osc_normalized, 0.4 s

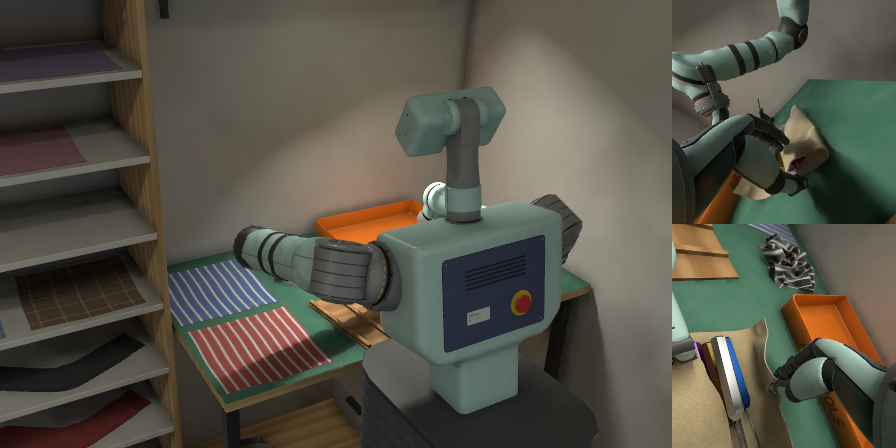R 511 -240 44, -24 -11 -96, 88 40 -27, 0, tips 13 33 105, 19 41 105, 4 37 104. L 423 -143 28, 3 -40 -91, -8 91 -41, 45, tips 13 -10 104, 18 -68 105, 4 -68 106. Base. Camera -899 811 1013, 78 -44 -44, -49 -87 2

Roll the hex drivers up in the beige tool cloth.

[0.000, 0.000, 0.000, 0.000, 0.000, 0.000, 1.00, 0.000, 0.000, 0.000, 0.000, 0.000, 0.000, 0.000, 0.000, 0.000, -0.016, -0.045, 0.002, 0.002, 0.001, -0.014, -0.13, 0.000, 0.000, 0.000, 0.000, 0.000, 0.000, 0.000, 0.000, 0.000, 0.000, 0.000, 0.000]
